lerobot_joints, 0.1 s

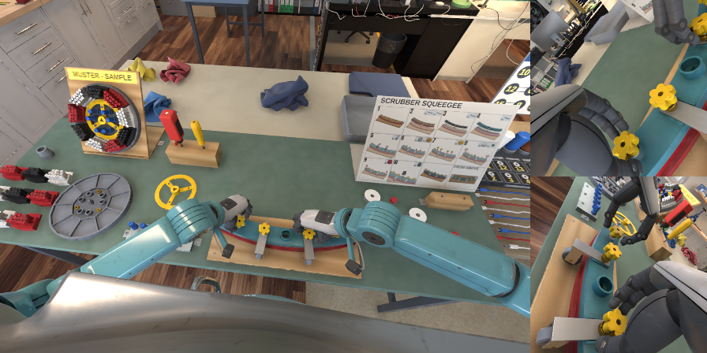R joints 32 43 -71 113 41 -45 2, 330 -80 91, 2 2 -100, 44 90 2, 36, tips 15 21 124, 23 72 126, 6 72 125. L joints 3 32 -41 120 7 -63 28, 343 119 92, 2 -2 -100, -91 40 -3, 36, tips 15 -21 124, 24 -72 126, 6 -72 125. Torso joints 476. Base. Camera 96 10 682, 57 8 -82, 14 -99 0
{"right_j1.pos": 32.5, "right_j2.pos": 42.8, "right_j3.pos": -70.9, "right_j4.pos": 113.0, "right_j5.pos": 40.8, "right_j6.pos": -45.4, "right_j7.pos": 2.2, "right_grip.pos": 38, "right_thumb_x.pos": 14.9, "right_thumb_y.pos": 21.1, "right_thumb_z.pos": 124.2, "right_index_x.pos": 23.5, "right_index_y.pos": 72.0, "right_index_z.pos": 125.6, "right_middle_x.pos": 6.5, "right_middle_y.pos": 72.4, "right_middle_z.pos": 125.2, "left_j1.pos": 2.9, "left_j2.pos": 31.6, "left_j3.pos": -41.3, "left_j4.pos": 120.3, "left_j5.pos": 7.3, "left_j6.pos": -63.5, "left_j7.pos": 28.3, "left_grip.pos": 38, "left_thumb_x.pos": 15.4, "left_thumb_y.pos": -21.1, "left_thumb_z.pos": 124.2, "left_index_x.pos": 23.6, "left_index_y.pos": -72.4, "left_index_z.pos": 125.5, "left_middle_x.pos": 6.2, "left_middle_y.pos": -72.3, "left_middle_z.pos": 125.0, "t1.pos": 475.5, "forward.pos": 0.0, "left.pos": 0.0, "turn_left.pos": 0.0}

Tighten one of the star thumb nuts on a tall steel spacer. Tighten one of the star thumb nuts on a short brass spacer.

{"right_j1.pos": 45.6, "right_j2.pos": 42.1, "right_j3.pos": -80.6, "right_j4.pos": 104.0, "right_j5.pos": 72.9, "right_j6.pos": -42.8, "right_j7.pos": -34.6, "right_grip.pos": 38, "right_thumb_x.pos": 14.4, "right_thumb_y.pos": 20.8, "right_thumb_z.pos": 124.0, "right_index_x.pos": 23.5, "right_index_y.pos": 72.2, "right_index_z.pos": 125.7, "right_middle_x.pos": 6.5, "right_middle_y.pos": 72.4, "right_middle_z.pos": 125.2, "left_j1.pos": -3.5, "left_j2.pos": 18.8, "left_j3.pos": -38.2, "left_j4.pos": 120.2, "left_j5.pos": -15.1, "left_j6.pos": -75.4, "left_j7.pos": 43.7, "left_grip.pos": 38, "left_thumb_x.pos": 15.5, "left_thumb_y.pos": -21.2, "left_thumb_z.pos": 124.2, "left_index_x.pos": 23.5, "left_index_y.pos": -72.3, "left_index_z.pos": 125.5, "left_middle_x.pos": 6.8, "left_middle_y.pos": -72.6, "left_middle_z.pos": 124.8, "t1.pos": 475.5, "forward.pos": 0.1, "left.pos": 0.0, "turn_left.pos": 0.0}
